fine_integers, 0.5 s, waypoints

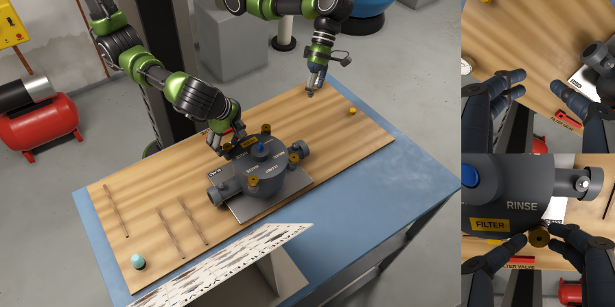R 520 -63 154, 1 0 -100, 15 -99 0, 25, tips 0 -22 144, 12 21 146, -12 20 146. L 496 252 189, 1 0 -100, 53 -85 0, 30, tips 0 24 145, 12 -23 147, -12 -23 146. Base. Camera 1060 -338 903, -54 28 -79, 52 86 -5
51970,-6268,15393,-31329,-2323,-98,2549,0,-2241,14419,1152,2066,14606,-1151,1971,14585,49611,25222,18877,30220,8577,89,3014,0,2403,14519,1152,-2324,14668,-1151,-2318,14647,0,0,0

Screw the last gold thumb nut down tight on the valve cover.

51999,-6215,15319,-31231,-2847,-59,2029,0,-1737,14530,1152,1633,14634,-1152,1595,14618,49569,25236,18888,30218,8576,89,3047,0,2447,14522,1151,-2338,14694,-1151,-2240,14647,3,-2,0
